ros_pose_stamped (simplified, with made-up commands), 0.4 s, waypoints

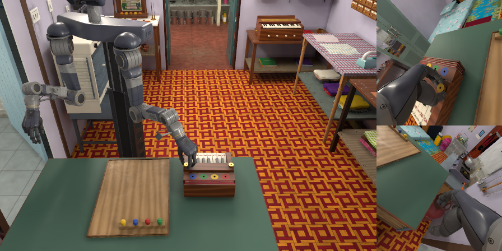R 440 -118 998, 0 0 -100, 86 50 0, 64, tips 15 7 125, 24 86 125, 6 86 125, -10 40 66, -22 39 59. L 268 601 937, 0 0 -100, -26 -97 0, 18, tips 16 -30 124, 24 -63 125, 6 -63 125, -10 -40 63, -21 -39 57. Base. Camera 1244 1050 1890, -75 -34 -56, -41 91 0
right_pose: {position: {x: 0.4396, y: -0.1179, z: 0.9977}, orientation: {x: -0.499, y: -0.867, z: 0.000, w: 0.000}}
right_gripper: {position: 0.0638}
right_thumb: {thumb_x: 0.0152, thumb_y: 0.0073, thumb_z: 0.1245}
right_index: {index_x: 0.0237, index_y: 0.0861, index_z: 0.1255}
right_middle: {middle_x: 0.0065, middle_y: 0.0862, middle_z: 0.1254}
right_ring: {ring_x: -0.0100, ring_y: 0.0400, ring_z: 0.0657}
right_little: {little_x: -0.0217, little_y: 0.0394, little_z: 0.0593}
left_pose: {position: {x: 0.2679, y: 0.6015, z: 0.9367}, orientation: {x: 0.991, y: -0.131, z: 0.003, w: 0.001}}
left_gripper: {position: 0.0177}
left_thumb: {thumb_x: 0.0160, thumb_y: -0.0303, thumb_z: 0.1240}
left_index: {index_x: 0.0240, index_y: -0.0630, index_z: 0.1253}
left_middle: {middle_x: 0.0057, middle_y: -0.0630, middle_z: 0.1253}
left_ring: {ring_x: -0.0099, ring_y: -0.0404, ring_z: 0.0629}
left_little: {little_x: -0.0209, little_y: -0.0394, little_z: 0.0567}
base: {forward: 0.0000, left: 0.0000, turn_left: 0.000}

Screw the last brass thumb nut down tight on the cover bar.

right_pose: {position: {x: 0.4390, y: -0.1181, z: 0.9971}, orientation: {x: -0.503, y: -0.864, z: 0.001, w: 0.003}}
right_gripper: {position: 0.0649}
right_thumb: {thumb_x: 0.0152, thumb_y: 0.0076, thumb_z: 0.1245}
right_index: {index_x: 0.0237, index_y: 0.0860, index_z: 0.1255}
right_middle: {middle_x: 0.0064, middle_y: 0.0863, middle_z: 0.1254}
right_ring: {ring_x: -0.0101, ring_y: 0.0410, ring_z: 0.0645}
right_little: {little_x: -0.0214, little_y: 0.0395, little_z: 0.0593}
left_pose: {position: {x: 0.2685, y: 0.6015, z: 0.9373}, orientation: {x: 0.964, y: -0.265, z: 0.004, w: 0.000}}
left_gripper: {position: 0.0029}
left_thumb: {thumb_x: 0.0171, thumb_y: -0.0551, thumb_z: 0.1151}
left_index: {index_x: 0.0219, index_y: -0.0492, index_z: 0.1203}
left_middle: {middle_x: 0.0059, middle_y: -0.0511, middle_z: 0.1204}
left_ring: {ring_x: -0.0098, ring_y: -0.0404, ring_z: 0.0589}
left_little: {little_x: -0.0207, little_y: -0.0394, little_z: 0.0539}
base: {forward: -0.0003, left: 0.0005, turn_left: 0.000}
